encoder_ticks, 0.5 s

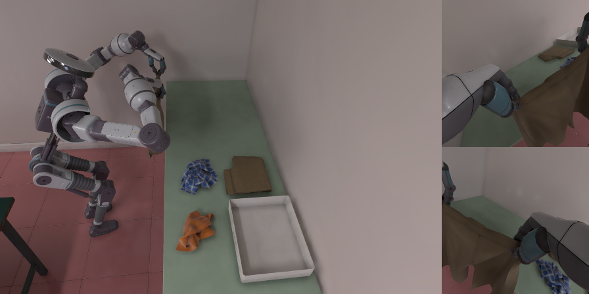R joints 137 53 -71 141 74 -99 98, 553 -105 356, 14 16 -98, 98 -18 11, 0, tips 22 52 151, 29 72 155, 6 67 152. L joints 109 58 -46 119 87 -78 32, 656 164 351, -2 -22 -97, -85 51 -10, 0, tips 23 -51 151, 29 -71 154, 6 -67 152. Torso joints 350. Base. Camera 137 -1584 1371, 38 62 -69, 88 -47 6
3601,2646,1239,3649,2885,924,3160,0,22,52,151,29,72,155,6,67,152,3283,2707,1519,3407,3043,1158,2407,0,23,-51,151,29,-71,154,6,-67,152,350,0,0,2048

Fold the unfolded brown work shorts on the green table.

3536,2682,1187,3630,2755,992,3109,0,24,70,144,29,56,148,7,65,151,3236,2668,1491,3368,2961,1219,2375,0,24,-69,144,29,-55,148,7,-64,150,352,0,0,2048
